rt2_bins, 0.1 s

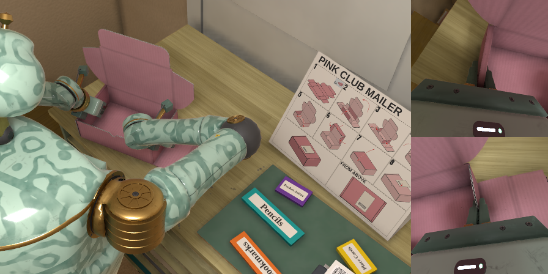R 483 -62 29, 64 -1 -77, -2 -100 0, 2. L 488 178 25, 54 1 -84, -2 -100 -2, 10. Base. Camera -289 -522 1118, 58 25 -78, 40 -91 0

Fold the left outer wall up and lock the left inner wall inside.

0 128 128 128 128 128 128 255 128 128 128 128 128 128 233 128 128 128
